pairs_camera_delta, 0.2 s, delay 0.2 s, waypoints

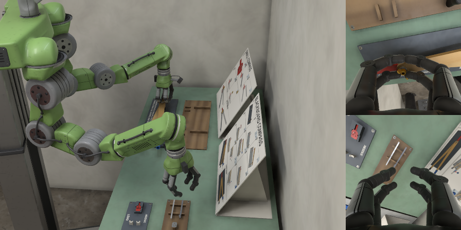R 34 237 1397, 15 81 57, 87 -38 31, 29, tips 18 -23 147, 18 22 147, -18 22 147, -18 -23 147. L -36 -66 2068, 4 86 51, -32 49 -81, 0, tips 18 8 130, 18 -4 131, -18 -12 131, -18 13 131. Base. Camera 1035, -4 -86 -51

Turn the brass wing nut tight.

R: position x=+0 y=+0 z=+0 rotation rx=+0.1 ry=-0.3 rz=-0.3 grip=-1 thumb thumb_x=+0 thumb_y=+0 thumb_z=-1 index index_x=+0 index_y=+1 index_z=+0 middle middle_x=+0 middle_y=+1 middle_z=+0 ring ring_x=+0 ring_y=+0 ring_z=+0 | L: position x=-11 y=+7 z=-9 rotation rx=+2.1 ry=+46.0 rz=+27.0 thumb thumb_x=+0 thumb_y=-2 thumb_z=-1 index index_x=+0 index_y=+4 index_z=-2 middle middle_x=+0 middle_y=+3 middle_z=-1 ring ring_x=+0 ring_y=-3 ring_z=-1 | base forward=+0 left=-1 turn_left=+0.1
